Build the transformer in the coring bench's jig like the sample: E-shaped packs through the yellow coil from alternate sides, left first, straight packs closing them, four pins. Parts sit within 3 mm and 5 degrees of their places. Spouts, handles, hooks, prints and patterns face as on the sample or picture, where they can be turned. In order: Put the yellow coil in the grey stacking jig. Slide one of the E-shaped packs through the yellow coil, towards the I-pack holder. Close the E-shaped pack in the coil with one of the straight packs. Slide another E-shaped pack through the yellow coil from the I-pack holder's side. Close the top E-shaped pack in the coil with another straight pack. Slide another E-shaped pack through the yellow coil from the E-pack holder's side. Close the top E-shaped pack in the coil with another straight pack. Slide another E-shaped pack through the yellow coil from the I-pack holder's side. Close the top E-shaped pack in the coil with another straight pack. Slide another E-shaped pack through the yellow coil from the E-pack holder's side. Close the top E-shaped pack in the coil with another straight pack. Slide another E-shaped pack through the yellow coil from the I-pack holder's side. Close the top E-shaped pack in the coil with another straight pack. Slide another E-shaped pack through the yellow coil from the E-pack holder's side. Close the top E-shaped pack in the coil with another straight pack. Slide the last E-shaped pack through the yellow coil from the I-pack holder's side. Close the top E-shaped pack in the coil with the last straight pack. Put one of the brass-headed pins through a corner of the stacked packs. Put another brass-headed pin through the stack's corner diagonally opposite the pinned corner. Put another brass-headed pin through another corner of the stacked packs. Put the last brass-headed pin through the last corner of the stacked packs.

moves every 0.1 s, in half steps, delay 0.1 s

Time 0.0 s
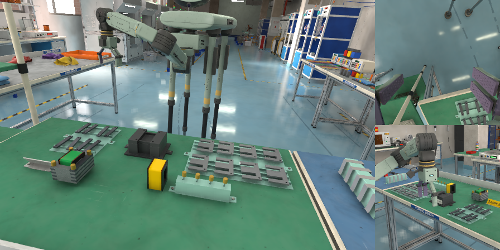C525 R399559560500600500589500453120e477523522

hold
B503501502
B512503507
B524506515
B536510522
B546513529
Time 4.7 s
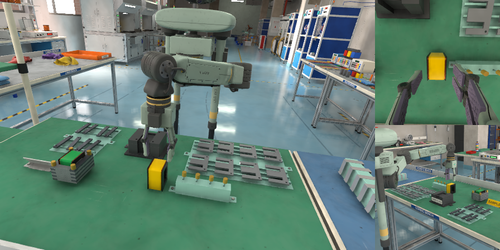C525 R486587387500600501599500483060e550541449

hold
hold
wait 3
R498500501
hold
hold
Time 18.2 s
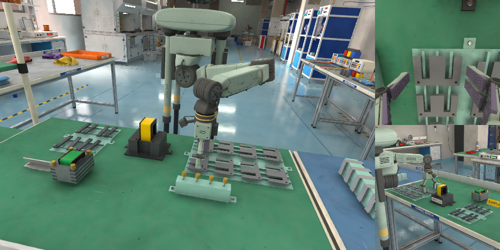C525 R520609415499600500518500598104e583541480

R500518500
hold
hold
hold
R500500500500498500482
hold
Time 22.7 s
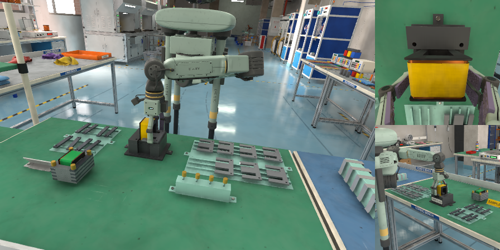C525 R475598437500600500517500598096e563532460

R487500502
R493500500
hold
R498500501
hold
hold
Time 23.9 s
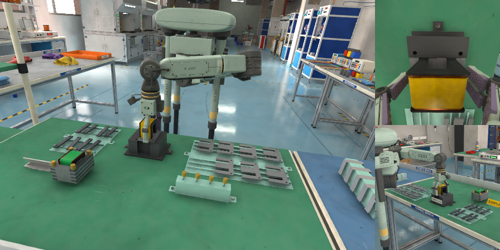C525 R473598438500600500517500598104e561532459

hold
R500490500
R496478501
R480474502
R457480509
R430490513
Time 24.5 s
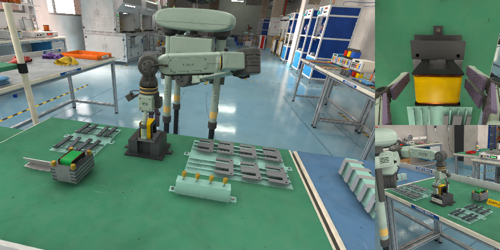C525 R469594438500600500517500598104e557529457

R410496518
R401502526e413520444
R403508537e413530447
R411516551
R419518562
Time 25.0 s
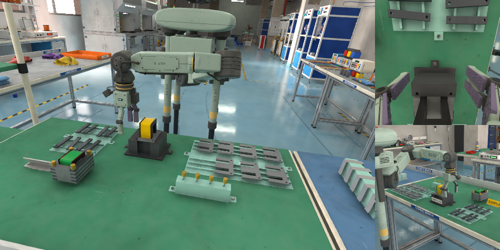C525 R445595447501600500517500598104e535531444

R423522572
R430524570
R435528564
R449528549
R465526530
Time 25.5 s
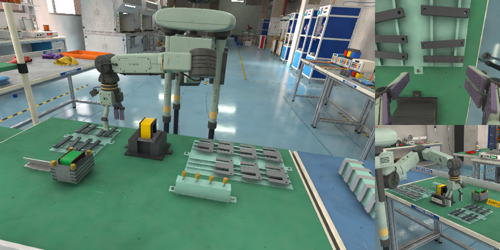C525 R427602463501600500517500598104e514531440

R479520515
R491512504
R497506502
hold
R500500500
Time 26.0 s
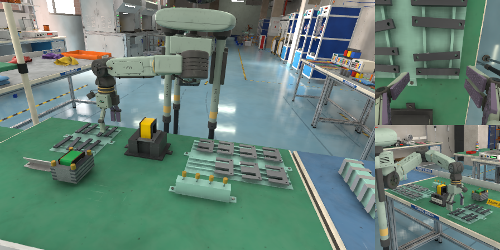C525 R424605465500600500517500598104e510532440

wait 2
R500512500500502500500
R500526500
R498532501
R501528502
R501518502
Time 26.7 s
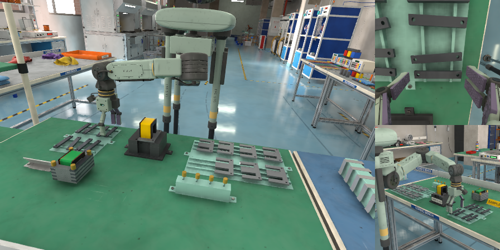C525 R424610466500600500518500598104e510535439

R500508500
hold
hold
hold
R500500500500500500482
hold
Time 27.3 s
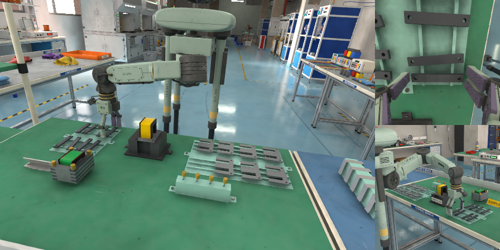C525 R424611466500600500518500598103e509536439

hold
hold
hold
hold
hold
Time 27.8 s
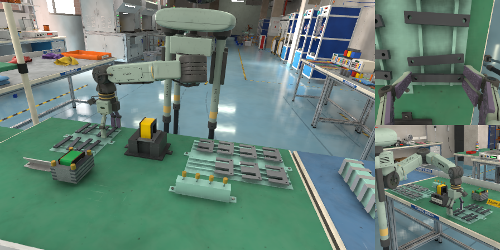C525 R424611466500600500518500598096e509535439

hold
hold
hold
R500490500
R502476499
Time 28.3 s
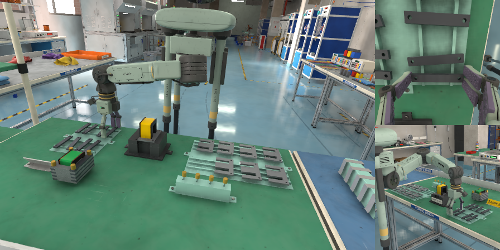C525 R424610466500600500518500598096e509535439

R509458491
R520446480
R540450464
R559458445
R570466436
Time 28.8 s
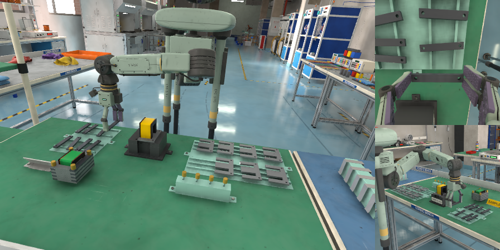C525 R434598457500600500518500598096e521531441

R572468436
R577474435
R577480440
R577494453
R570508467
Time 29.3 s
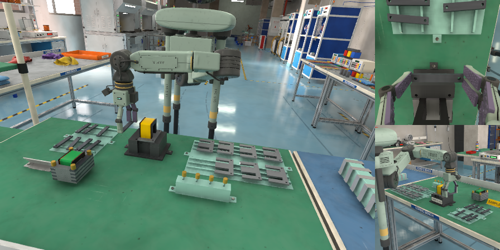C525 R452593443500600500518500598096e542531447

R553514482
R535512490
R517506496
hold
R500500500
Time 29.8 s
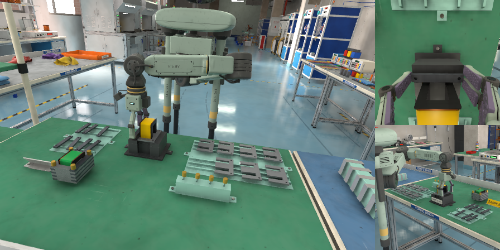C525 R460596440500600500518500598096e550533451

hold
R500500500
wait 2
R504502499
R510504500
R509506499
R504508499
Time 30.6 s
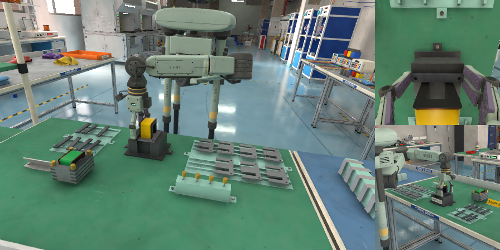C525 R462597440500600500518500598096e551534451

R502508499
R502508499
R502506499
hold
R500502500
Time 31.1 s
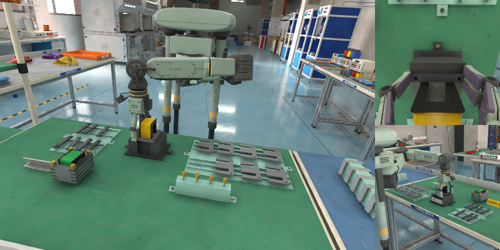C525 R462598440500600500518500598096e552534451

hold
hold
R500502500500500500510
R500502500500500500508
hold
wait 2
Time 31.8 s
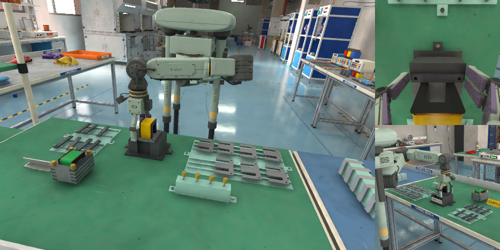C525 R462599440500600500518500598104e552534451

hold
R500486500
R507476500
R528474495
R552482490
R581490486
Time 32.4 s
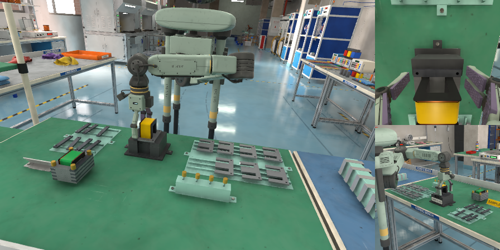C525 R466594439500600500518500598104e556533455

R602498484500498500500e582522560
R609500484500490500500
R604502484500476500500
R580502492500446500500
R556504499502420499500
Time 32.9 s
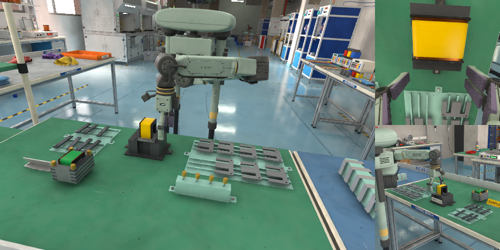C525 R491594435499600500506500600104e576537472

R541506503502408499500
R538506505502406499500
R537506508502406499500
R537506510500404500500
R535506512499404498500e520498535
